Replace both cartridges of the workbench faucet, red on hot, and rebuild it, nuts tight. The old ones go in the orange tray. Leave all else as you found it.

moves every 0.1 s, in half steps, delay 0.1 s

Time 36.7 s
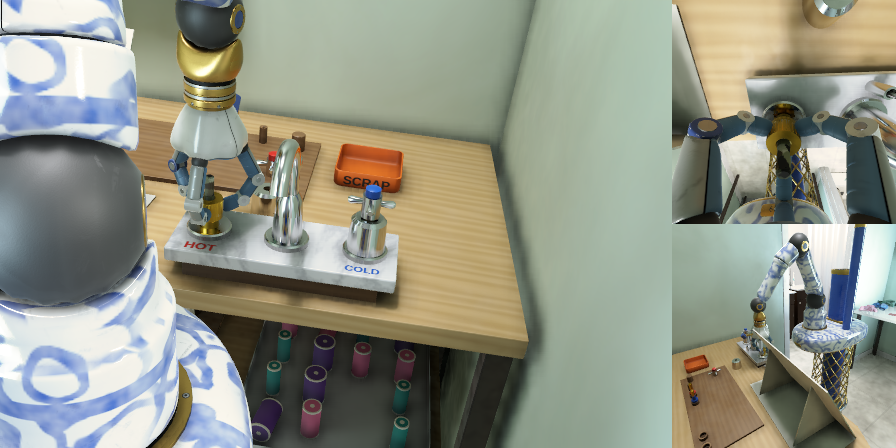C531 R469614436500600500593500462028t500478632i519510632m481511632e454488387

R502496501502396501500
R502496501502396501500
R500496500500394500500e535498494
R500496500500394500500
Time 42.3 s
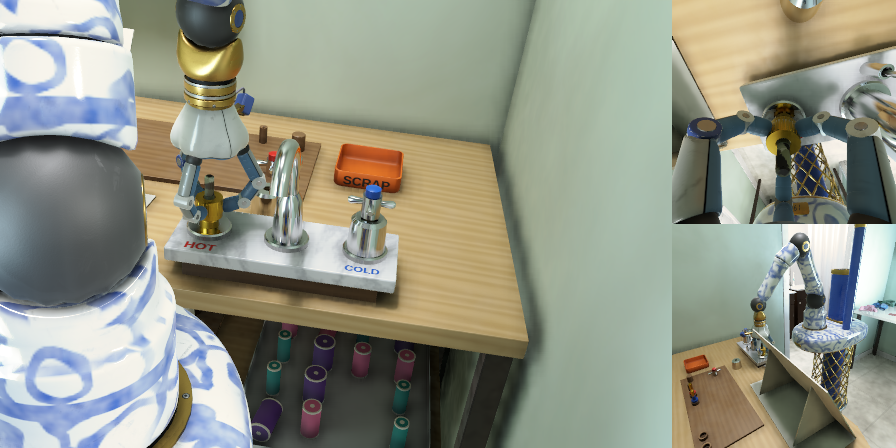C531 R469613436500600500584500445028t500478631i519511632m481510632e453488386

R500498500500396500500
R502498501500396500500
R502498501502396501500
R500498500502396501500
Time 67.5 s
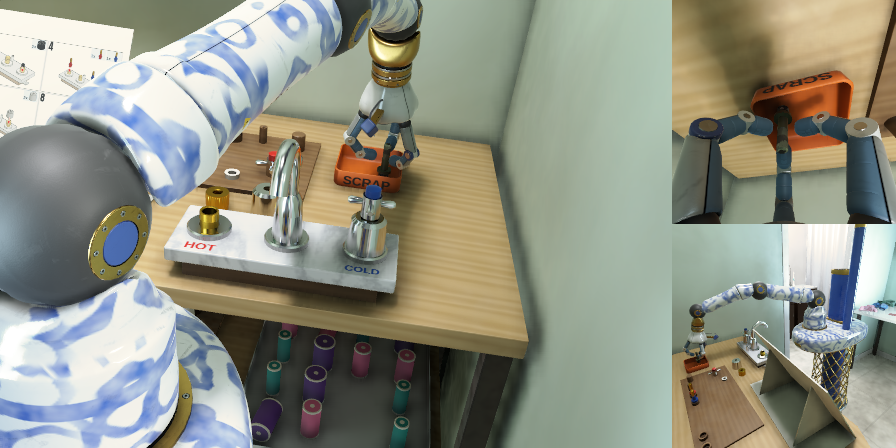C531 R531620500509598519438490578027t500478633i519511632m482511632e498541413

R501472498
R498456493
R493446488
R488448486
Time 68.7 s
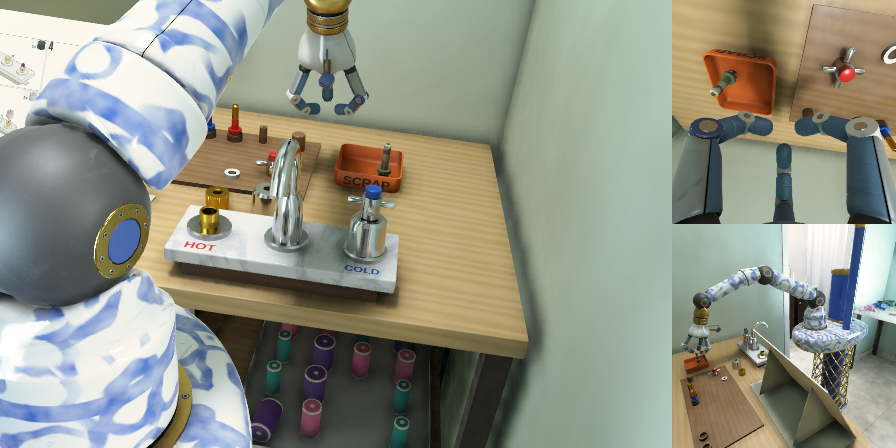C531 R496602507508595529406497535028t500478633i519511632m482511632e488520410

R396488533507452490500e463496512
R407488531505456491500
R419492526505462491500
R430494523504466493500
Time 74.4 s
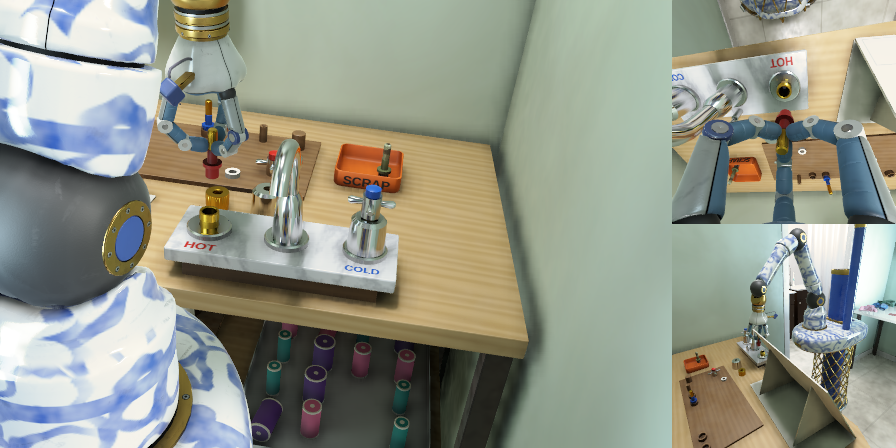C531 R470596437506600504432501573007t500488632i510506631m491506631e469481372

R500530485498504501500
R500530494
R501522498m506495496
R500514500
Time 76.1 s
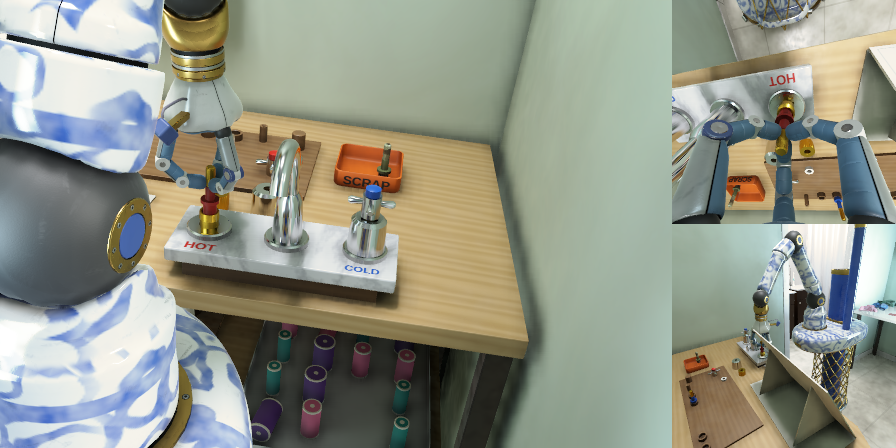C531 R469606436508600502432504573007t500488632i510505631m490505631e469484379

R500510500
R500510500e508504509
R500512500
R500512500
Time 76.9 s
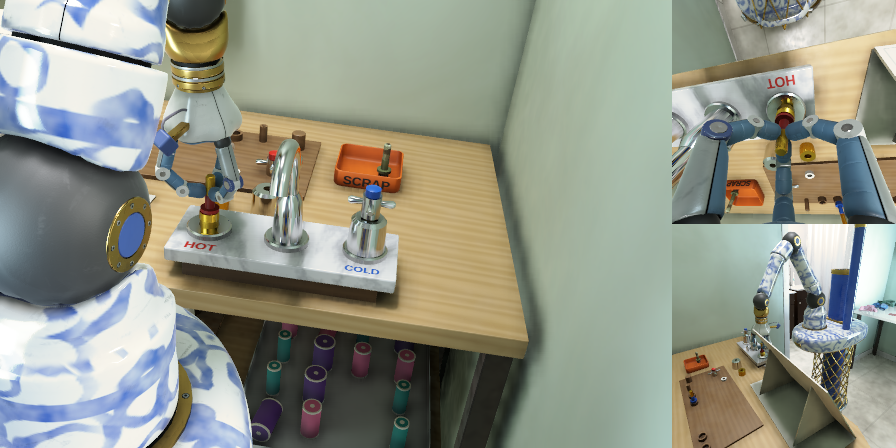C531 R469608436508600502432504573007t500488632i510505631m490505631e470485381

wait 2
Rt500508495i493495495
Rt500504498i496498498m503497498
Rt500499500i499500500m501500500
Ri501501500m499500500
R500498500i501500500m500500499
R500486500i501500500m499500500
R500472500t500498500i502501500m498501500
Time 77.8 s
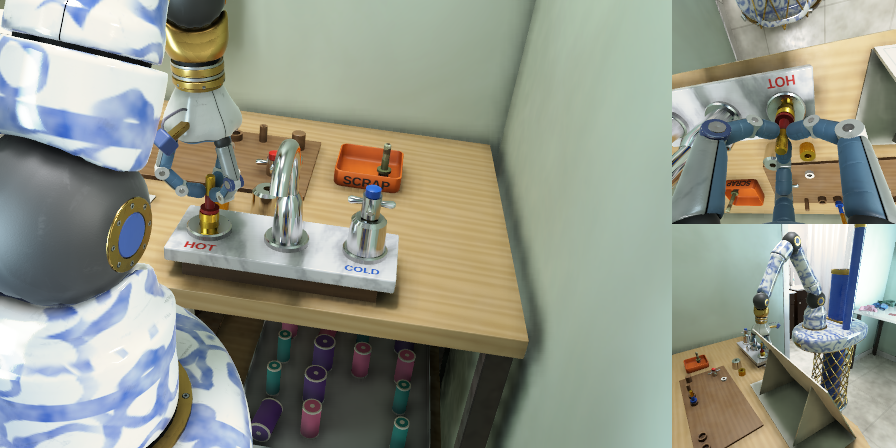C531 R469607436508600502432504573010t500486632i511505631m489506631e470485380

R501452502t500492500i507504500m492504500
R500442508t500487500i510507501m488507501
R500454527t500490500i509506501m490506501
R500476548499502502500t500496500m495504501
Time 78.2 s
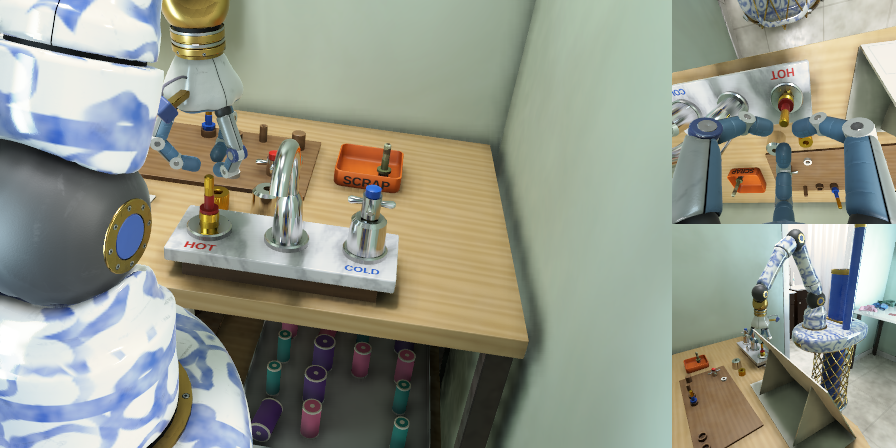C531 R469596440508600502432504574034t500474632i521512632m478512632e469482375

R503502574499504504500
R503518595498506506500
R502528605498506506500
R501530609501504504500
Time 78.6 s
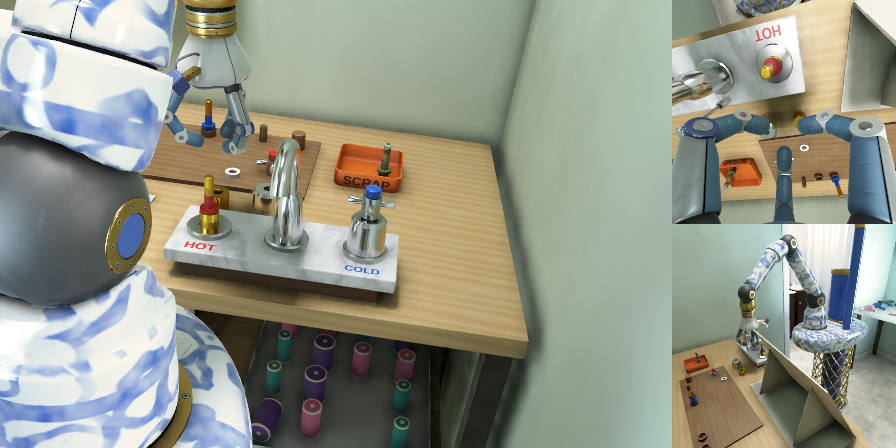C531 R470600460504600500435503576035t500474632i522512632m478513632e473491390

R501530609501504504500
R501530607501504504500
R502538603503506505500
R501548592503506505500
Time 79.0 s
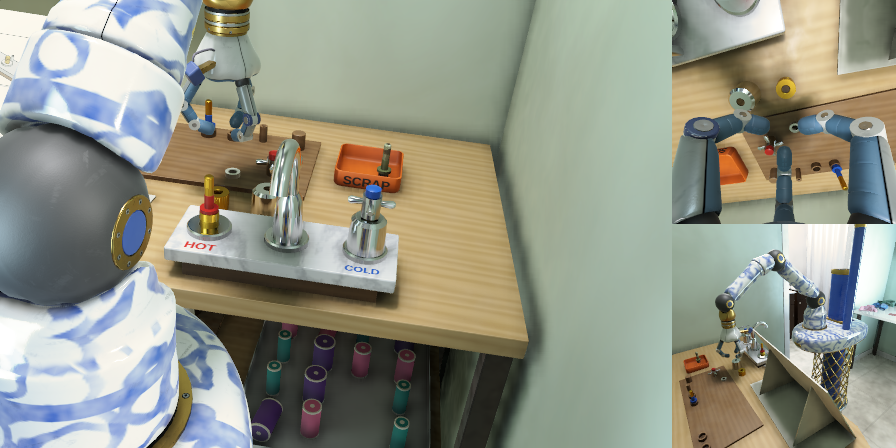C531 R470608483500600499438501578035t500474632i522513632m478513632e474509407

R501560567
R500568542
R500562521
R500550506
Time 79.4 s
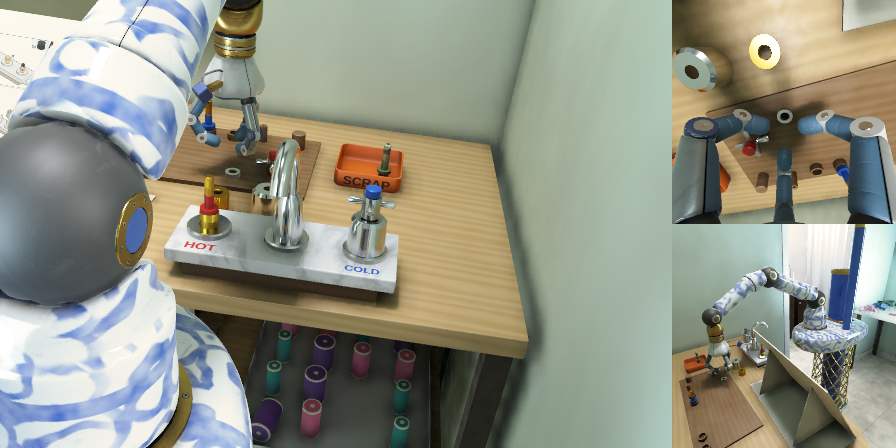C531 R470620490500600499439500579035t500474632i522513632m478513632e474524416

R500534500
R500522500
hold
R500502500
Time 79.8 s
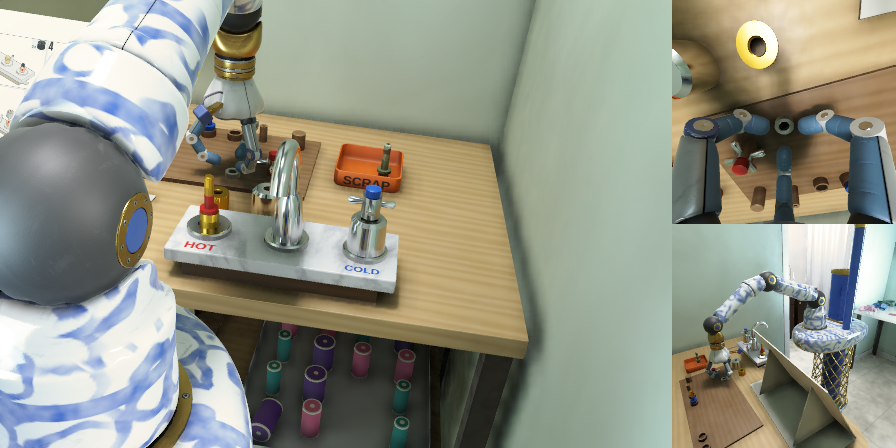C531 R470625491500600500439500579035t500474632i522513632m478513632e474527417

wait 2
R500502500
R499506502
R501510502
R501512502
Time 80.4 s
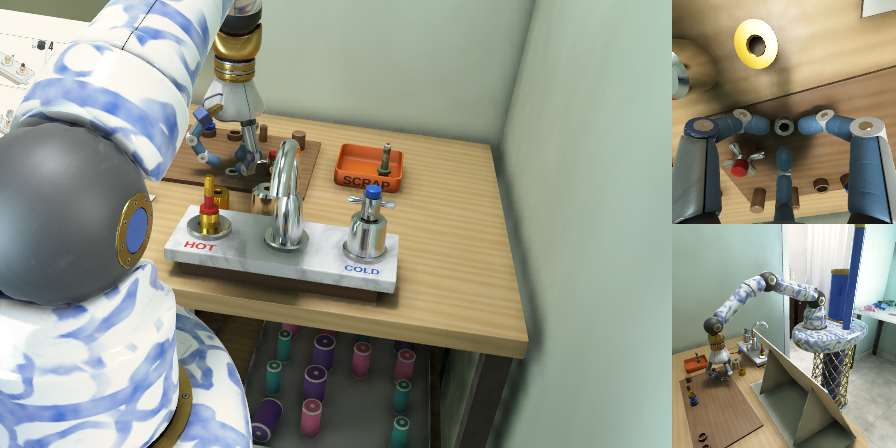C531 R470626491500600500439500579035t500474632i522513632m478513632e474527418

R501512502
R500510500
R500510500
R500510500
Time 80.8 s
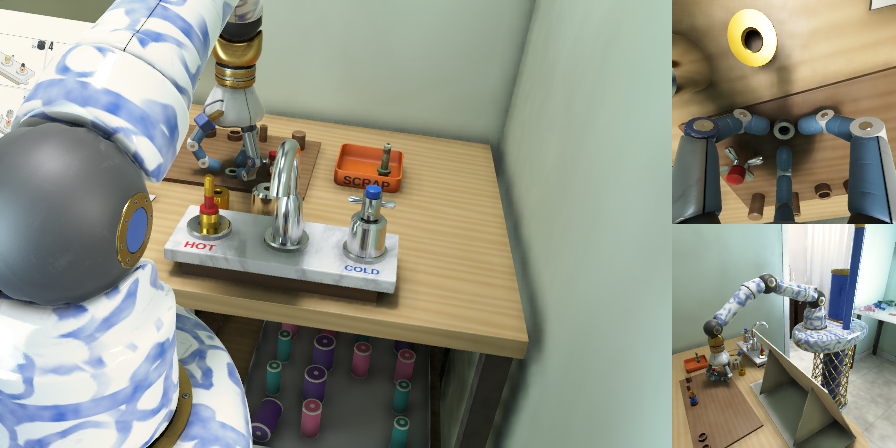C531 R470629491500600500439500579035t500474632i522513632m478513632e474529418

R500512500
R500512500
R500510500t500502500i499500500m500499500
R500500500t500505501i496498501m504498501
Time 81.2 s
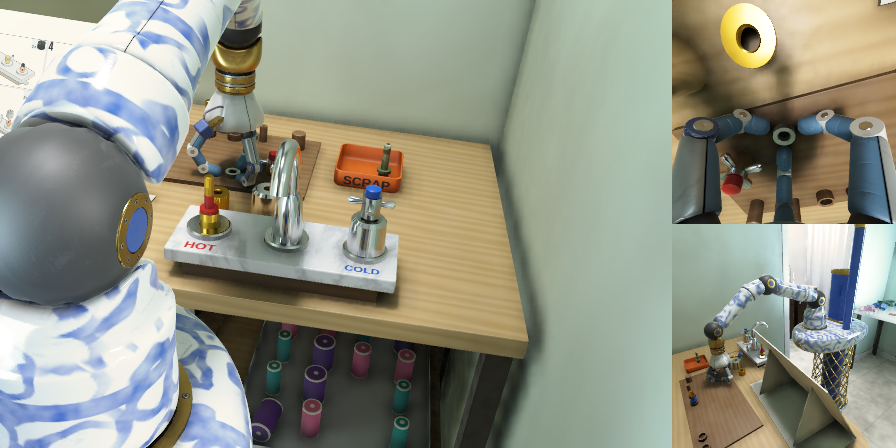C531 R470630491500600500439500579035t500475632i522512632m478513632e474530419

Rt500505501i496498501
Ri496498500m504498500
Rt500503500i496497500m504497500
R500500500t500503500i496497500m504497500
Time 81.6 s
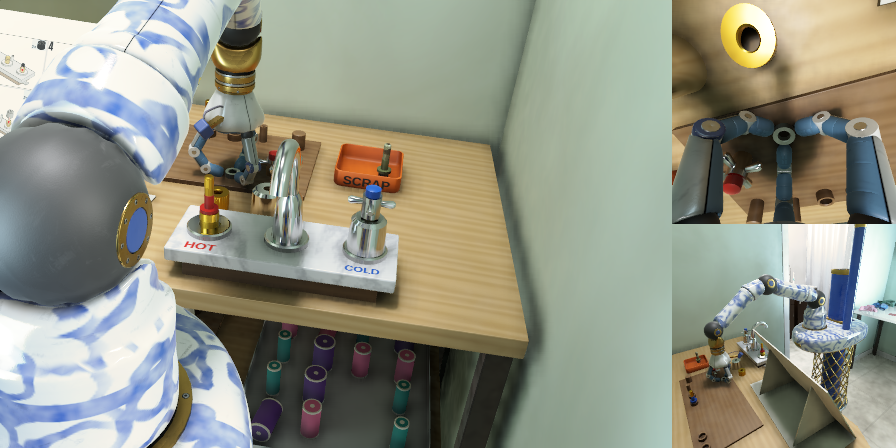C531 R470630491500600500439500579026t500480633i518510633m482511632e474530419

Rt500503500i496498500m504497500
Rt500499500i499500500m501500500
Rt500500499i497499498m503499498
Rt500502498i495498497m504498497
Ri496498497
Rt500503499i496498498m504498498
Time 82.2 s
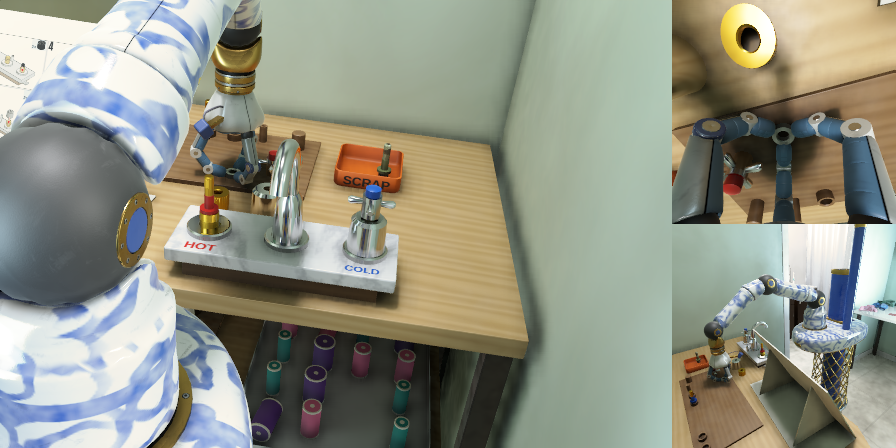C531 R470630491500600500439500579020t500481632i515508632m485509632e474530419

hold
hold
hold
R500488500
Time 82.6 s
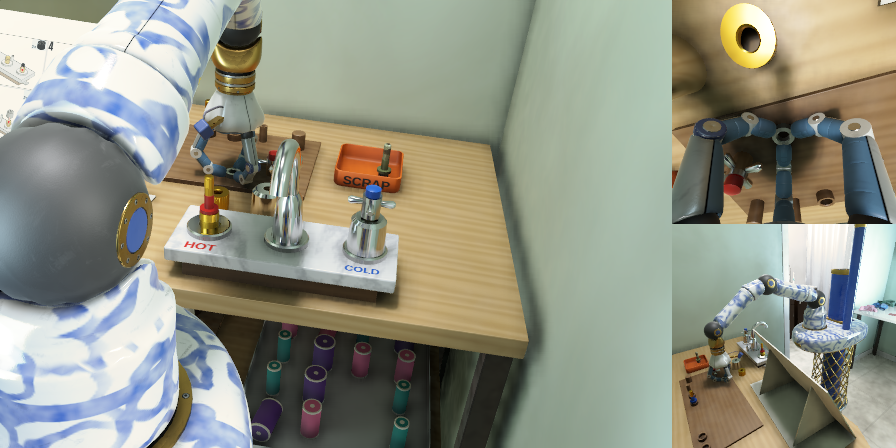C531 R470630491500600500439500579020t500482632i515508632m485509632e474530419

R500474500i496497498
R501450498
R500430492
R499420477
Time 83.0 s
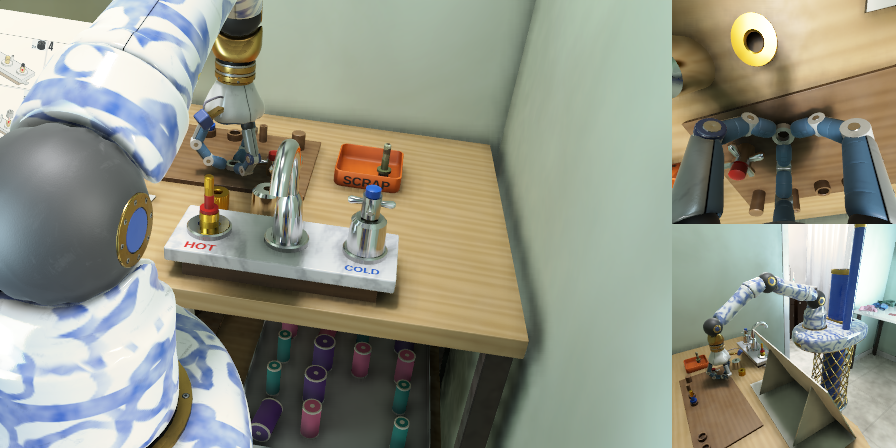C531 R470623491500600500439500579019t500482632i515508632m485509632e474524416

R498422458
R499438433
R501456415
R500466404
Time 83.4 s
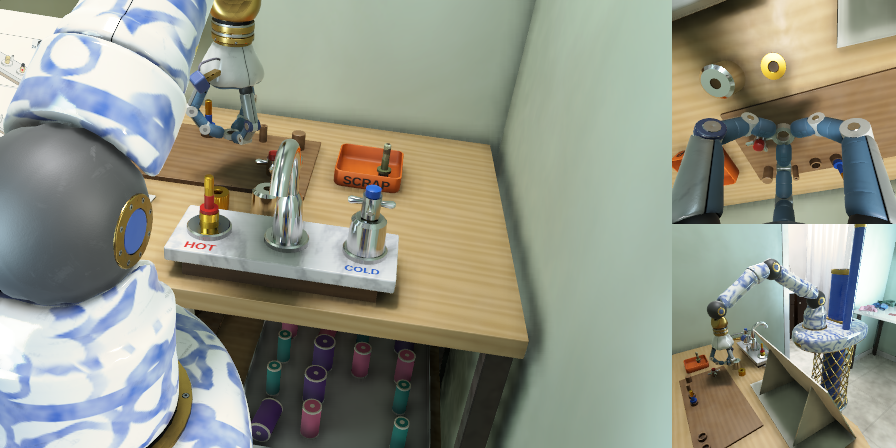C531 R470608480500600501439499579019t500482632i515508632m485509632e475506405

R499472399
R498474397
R499474399
R499476406
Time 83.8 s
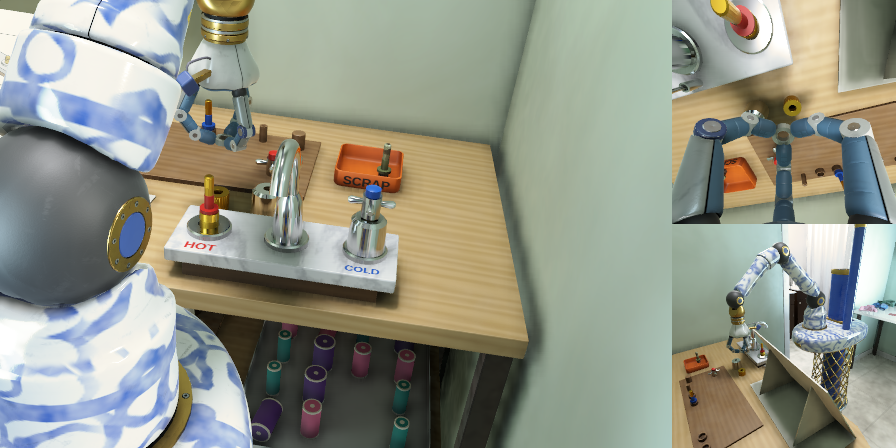C531 R470602459500600501439499579019t500482632i515508632m485509632e474491389

R499480414
R499482427
R499488439
R499502456
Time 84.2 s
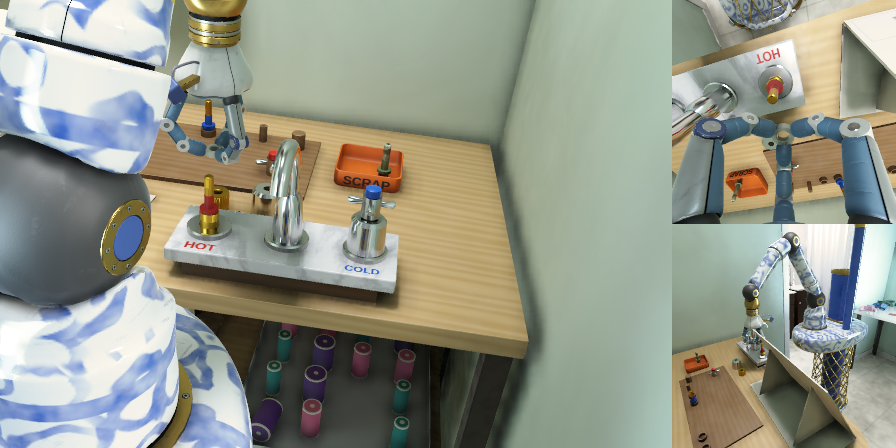C531 R469597442500600501439499579019t500482632i515508632m485509632e472483376

R498514470498500499500
R500518485
R502514494
R501508498
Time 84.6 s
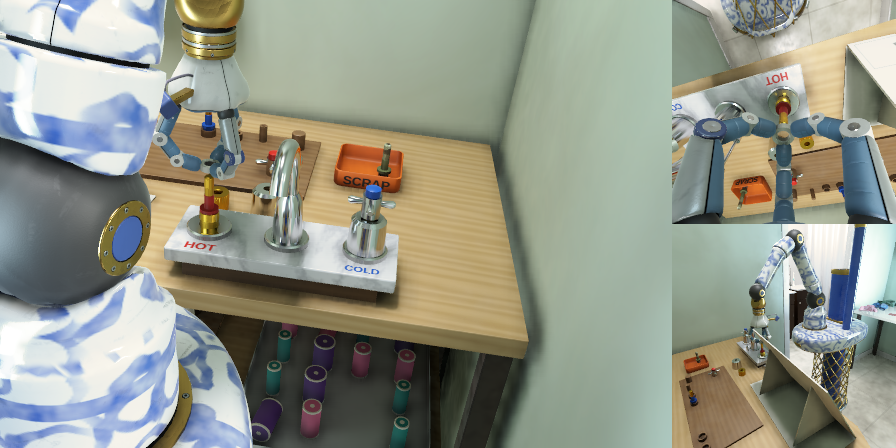C531 R469600436500600500439500579019t500482632i515508632m485509632e471482375

R500502500m504497498
hold
hold
R500500500
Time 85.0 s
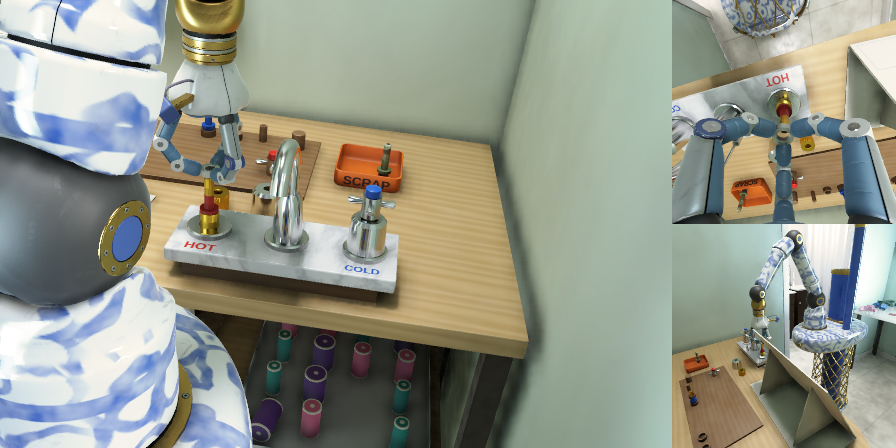C531 R469600436500600500439500579019t500481632i515508632m485508632e472483376

R500504500
R500510500
R500512500
R498512501
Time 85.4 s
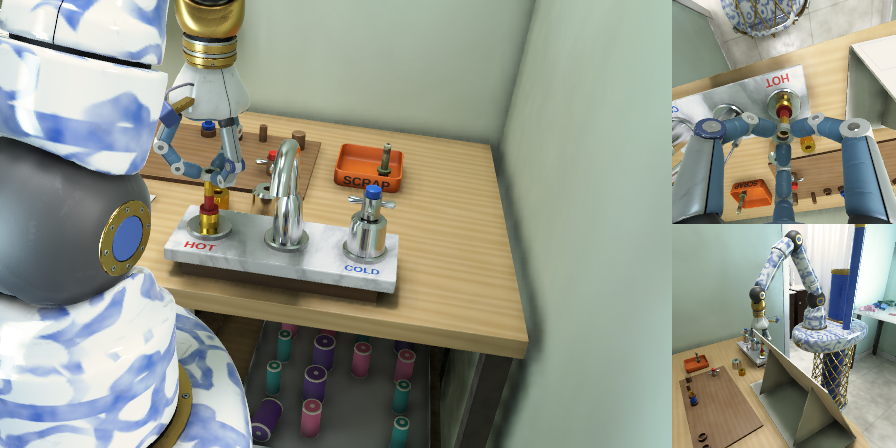C531 R469603436500600500439500579019t500481632i515508632m485508632e472483377

R498510499
R500510500
R502510501
R500512500
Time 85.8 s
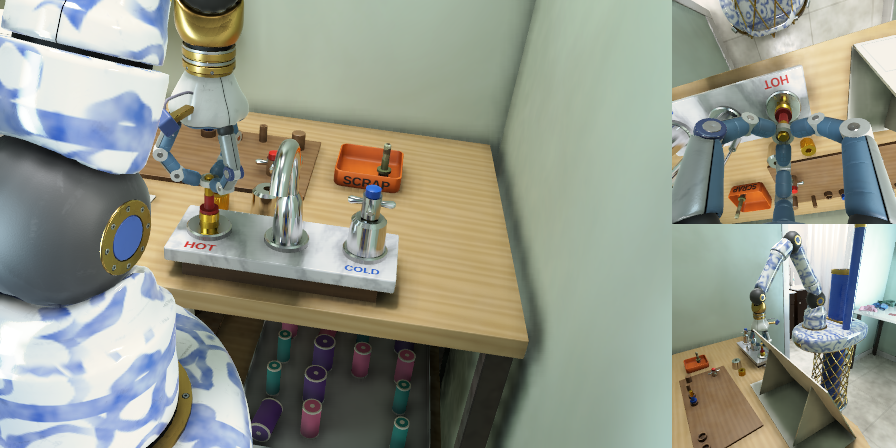C531 R469605436500600500439500579019t500481632i515508632m485508632e472484378

R500512500
R500512500
R501510498
R501510498
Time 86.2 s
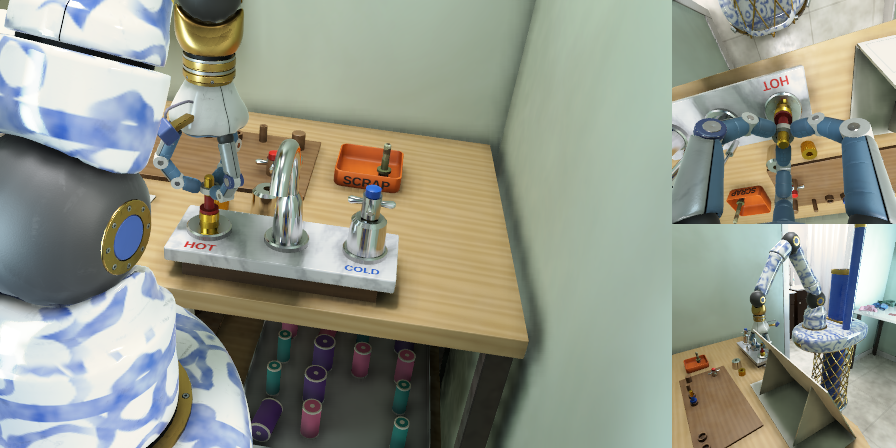C531 R469607436500600500439500579019t500481632i515508632m485508632e473485380

R500510500
R499512502
R500512500
R500510500
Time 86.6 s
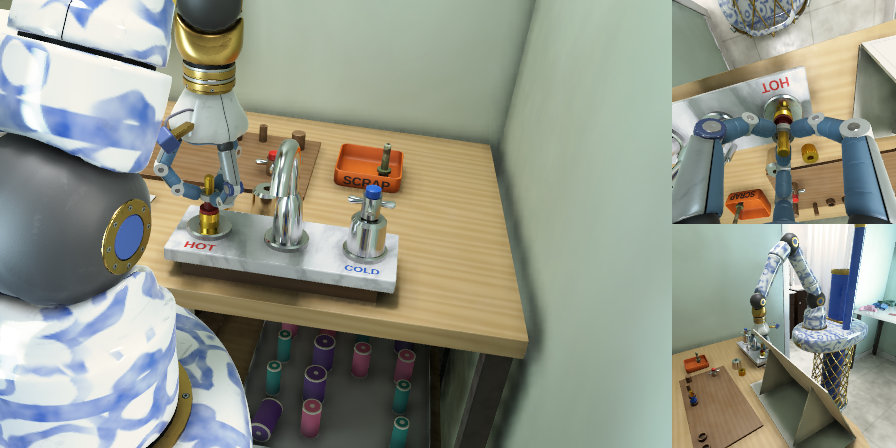C531 R469610436500600500439500579019t500481632i515508632m485508632e473486382

R500510500
R500512500
R500512500
R500510500
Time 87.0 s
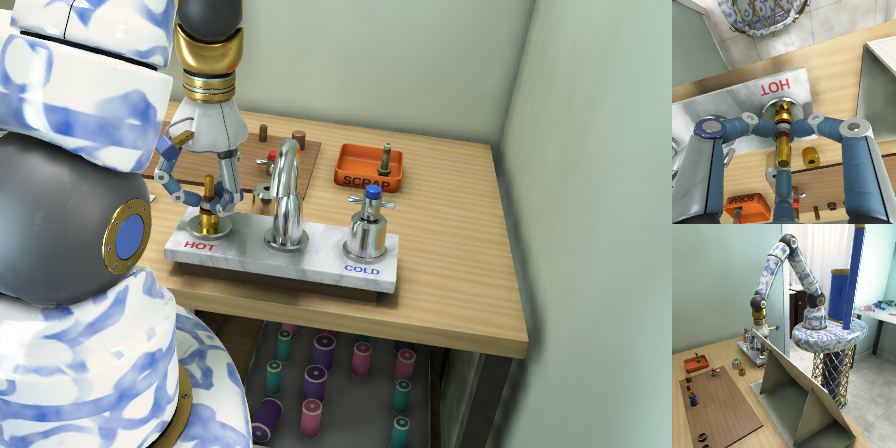C531 R469613436500600500439500579019t500481632i515508632m485508632e473487384

R500510500
R500508500
R500498500
hold
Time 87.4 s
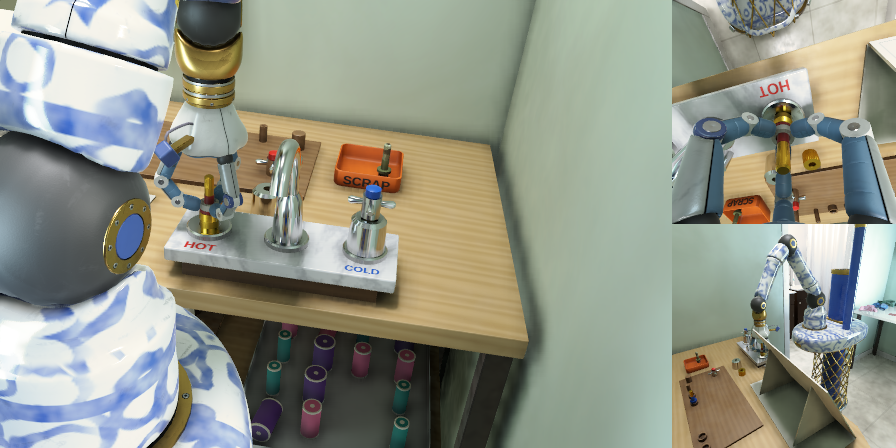C531 R469613436500600500439500579019t500481632i515508632m485508632e473487384

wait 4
Rm503498499
R502500501t500501499i498499499m502499499
Rt500499500i500500501m501500500
Ri501501500m499500500
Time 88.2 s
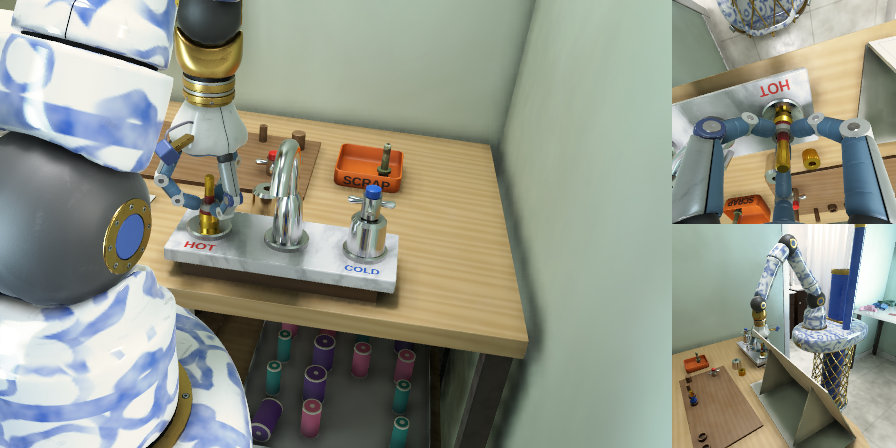C531 R469613436500600500439500579020t500481632i515508632m484508632e473487384

R500498500
R500488500t500499500m499500500
R500476500t500498500i502501500m498501500
R501454498t500491500i507504500m492505500
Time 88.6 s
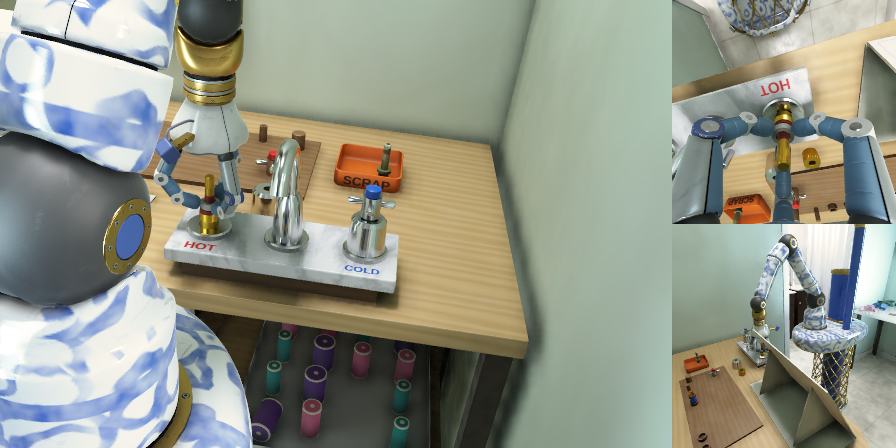C531 R469611436500600500439500579023t500480632i516509632m483509633e473486382

R500438500t500489501i510506500m490507500
R499438504t500492500
R498450514i505504500
R497476532
